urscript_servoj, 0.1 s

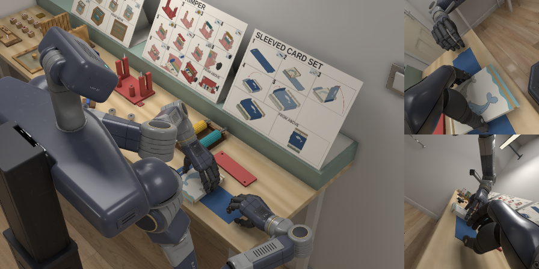R joints 67 25 -52 76 98 -107 -92, 385 -185 854, 0 67 -74, 1 74 67, 20, tips 15 29 124, 21 64 125, 4 64 125, -12 65 122, -27 67 109. L joints -59 88 117 94 -57 -88 -133, 410 3 841, 0 0 -100, -1 100 0, 96, tips 15 11 123, 21 -103 125, 4 -103 126, -13 -103 122, -28 -99 105. Torso joints 562. Base. Camera -353 -822 2067, 51 53 -67, 72 -69 -1
servoj([1.1769, 0.4331, -0.9057, 1.3261, 1.7149, -1.8715, -1.6004]) # right
rq_move(202) # right
set_thumb([0.015, 0.029, 0.124]) # right
set_index([0.021, 0.064, 0.125]) # right
set_middle([0.004, 0.064, 0.125]) # right
set_ring([-0.012, 0.065, 0.122]) # right
set_little([-0.027, 0.067, 0.109]) # right
servoj([-1.0374, 1.5353, 2.0361, 1.6410, -0.9864, -1.5308, -2.3239]) # left
rq_move(0) # left
set_thumb([0.015, 0.011, 0.123]) # left
set_index([0.021, -0.103, 0.125]) # left
set_middle([0.004, -0.103, 0.126]) # left
set_ring([-0.013, -0.103, 0.122]) # left
set_little([-0.028, -0.099, 0.105]) # left
set_torso([0.562])
set_base([0.000, 0.000, 0.0000])

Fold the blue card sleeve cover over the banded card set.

servoj([1.1693, 0.4168, -0.9112, 1.3102, 1.6953, -1.8597, -1.6273]) # right
set_index([0.021, 0.064, 0.126]) # right
servoj([-1.0337, 1.5176, 2.0464, 1.6258, -0.9725, -1.5183, -2.3235]) # left
rq_move(32) # left
set_thumb([0.016, -0.035, 0.125]) # left
set_index([0.021, -0.082, 0.129]) # left
set_middle([0.004, -0.091, 0.126]) # left
set_ring([-0.012, -0.101, 0.123]) # left
set_little([-0.027, -0.099, 0.106]) # left
